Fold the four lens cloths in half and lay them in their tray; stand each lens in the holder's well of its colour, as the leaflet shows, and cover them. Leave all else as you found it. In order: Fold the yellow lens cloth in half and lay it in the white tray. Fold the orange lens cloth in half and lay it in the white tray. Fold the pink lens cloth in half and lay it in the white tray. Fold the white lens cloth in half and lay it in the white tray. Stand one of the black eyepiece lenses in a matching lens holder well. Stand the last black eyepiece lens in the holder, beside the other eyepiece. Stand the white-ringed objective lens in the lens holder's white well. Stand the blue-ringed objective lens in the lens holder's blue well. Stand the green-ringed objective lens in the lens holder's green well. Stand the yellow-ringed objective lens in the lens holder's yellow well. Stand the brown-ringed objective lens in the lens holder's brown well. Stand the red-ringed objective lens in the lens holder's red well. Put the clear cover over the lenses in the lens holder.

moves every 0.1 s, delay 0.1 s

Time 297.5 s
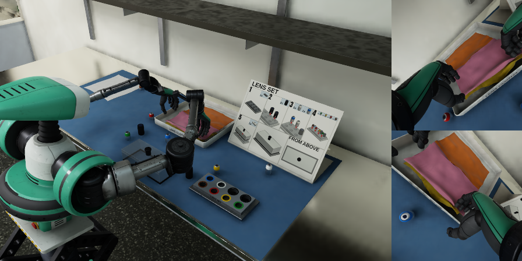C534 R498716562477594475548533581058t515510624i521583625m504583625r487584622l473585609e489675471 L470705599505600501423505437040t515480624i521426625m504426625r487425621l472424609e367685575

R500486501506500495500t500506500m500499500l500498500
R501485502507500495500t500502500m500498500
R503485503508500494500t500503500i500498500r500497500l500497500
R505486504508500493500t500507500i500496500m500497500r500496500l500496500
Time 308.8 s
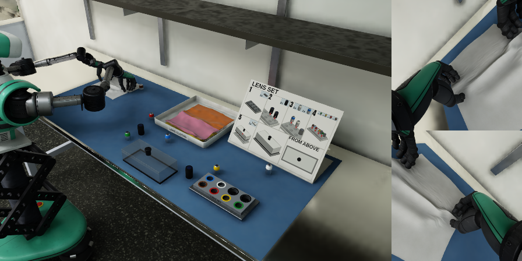C534 R397726692499600504551497586015t515532624i521562626m504562626r488562622l472564609e386682584 L361724723506600503423507437037t515479624i521427625m504427625r487429622l472427609e254694699

L502503502t500496500i500501500m500501500r500503500l500503500
L502503503t500499500i500501500r500501500l500501500
L502503503m500501500r500502500l500502500
L502504503t501493499i500503500r500503500l500503500
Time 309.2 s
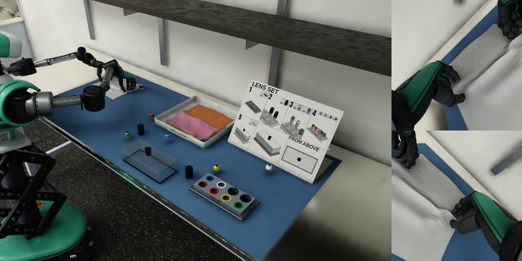C534 R397726692499600504551497586016t515531624i521562626m504562626r488562622l472564609e386682584 L361724724506600503423507437038t515482625i521429625m504428625r487432622l472430610e255694699

L502504503t500498500i500503500m500503500r500501500l500502500
L502504503t500496500i500501500m500501500r500502500l500502500
Rt499500500 Lt500491499i500502500m500501500r500502500l500502500
Rt500501500 L501504502t500496499m500503500r500499500l500499500
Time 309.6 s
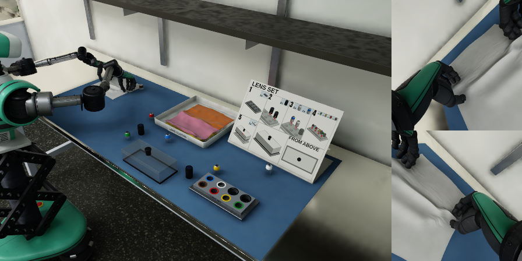C534 R397726692499600504551497586016t515531624i521562626m504562626r488562622l472564609e386682584 L362724724506600503423506437036t515483625i521433625m504432625r487434622l472432610e256694699

Lt500492499m500501500r500502500l500502500
Lt500496500r500499500l500499500
Lt500494500i500501500m500501500r500502500l500502500
Lt501490499i500503500r500503500l500503500
Lt501487498i500505499m500503499
Lt500496499i500499500m500501500r500497500l500497500
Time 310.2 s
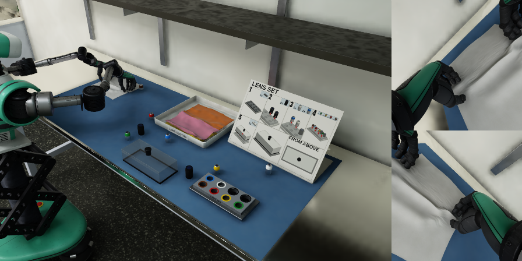C534 R397725692499600504551497586015t515531624i521562626m504562626r488562622l472564609e386682584 L362724724506600503423507437031t515481625i521436625m504433625r488437622l472435610e256694699

Lt500493499i500501500m500501500r500502500l500501500
Lt500490499i500503500m500501500r500503500l500503500
Lt501489499i500504499m500502500
Li500503499r500502500
